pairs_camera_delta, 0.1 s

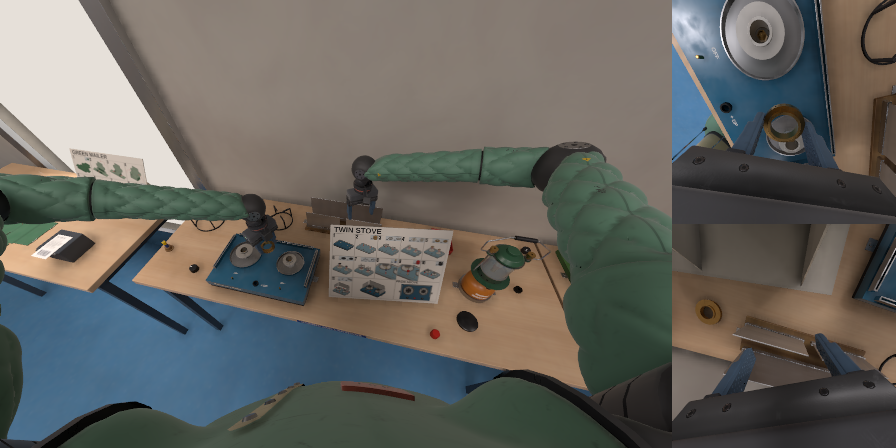R 101 -42 917, 2 71 70, -95 22 -20, 84. L -264 83 861, 1 64 76, 64 -59 49, 52. Base. Head -4 49. Camera 857, 0 -65 -76

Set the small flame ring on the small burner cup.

R: position x=+64 y=+9 z=+20 rotation rx=-0.9 ry=-3.0 rz=-4.3 | L: position x=+55 y=+20 z=+1 rotation rx=-0.1 ry=+0.1 rz=+0.0 grip=-10 | base forward=+0 left=+0 turn_left=+0.0
